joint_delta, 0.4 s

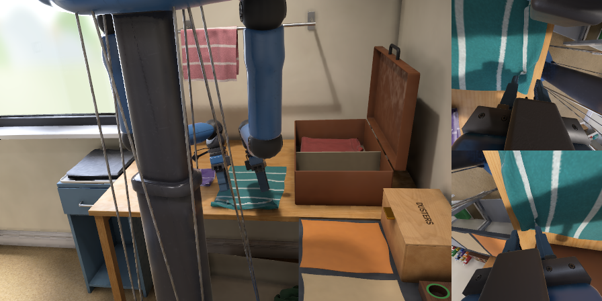R joints -28 0 85 -9 -108 -78, 326 -125 829, -28 -32 -91, 92 20 -35, 35. L joints -26 -6 91 21 -95 -50, 294 23 829, -30 -25 -92, -91 -20 35, 35. Torso joints 798. Base. Camera -895 -507 1516, 85 37 -38, 37 -93 -8

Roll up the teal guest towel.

R450374642472616578500 L381403608400631593501 B500500500
